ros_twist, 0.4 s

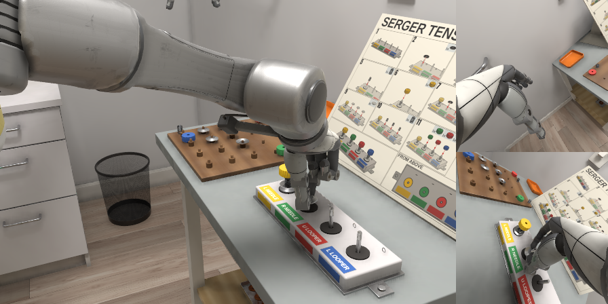R 636 -328 860, 8 -1 -100, 64 77 4, 8, tips 17 34 123, 19 68 124, 7 48 70, -11 45 62. L 584 338 1087, 0 0 -100, -100 0 0, 104, tips 9 10 133, 25 -112 135, 6 -113 135, -11 -113 131. Base. Camera 381 -900 1222, 20 89 -41, 97 -24 -4

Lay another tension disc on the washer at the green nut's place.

right_twist: {linear: {x: -0.001, y: 0.001, z: -0.021}, angular: {x: 0.00, y: 0.00, z: 0.00}}
right_gripper: {position: 0.000}
right_thumb: {thumb_x: 0.000, thumb_y: 0.000, thumb_z: 0.000}
right_index: {index_x: 0.000, index_y: 0.000, index_z: 0.000}
right_middle: {middle_x: 0.000, middle_y: 0.000, middle_z: 0.000}
right_ring: {ring_x: 0.000, ring_y: 0.000, ring_z: 0.000}
left_twist: {linear: {x: 0.000, y: 0.000, z: 0.000}, angular: {x: 0.00, y: 0.00, z: 0.00}}
left_gripper: {position: 0.104}
left_thumb: {thumb_x: 0.000, thumb_y: 0.000, thumb_z: 0.000}
left_index: {index_x: 0.000, index_y: 0.000, index_z: 0.000}
left_middle: {middle_x: 0.000, middle_y: 0.000, middle_z: 0.000}
left_ring: {ring_x: 0.000, ring_y: 0.000, ring_z: 0.000}
cmd_vel: {linear: {x: 0.000, y: 0.000}, angular: {z: 0.000}}
